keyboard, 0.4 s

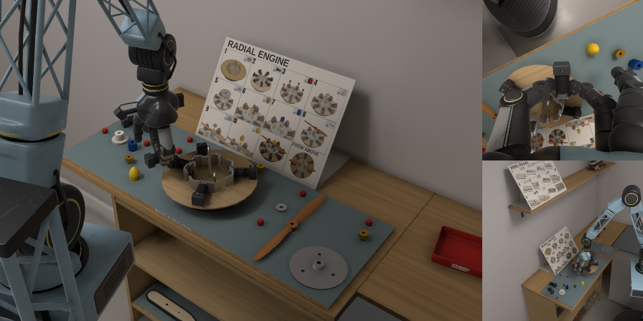R -190 819 1159, -1 100 0, -43 -1 90, 21, tips 0 -24 175, 30 94 176, 0 21 177, -30 94 176. Base. Camera 1844, 1 59 81, 100 -1 0

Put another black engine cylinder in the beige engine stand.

> d42 f8 s30 e3 x15
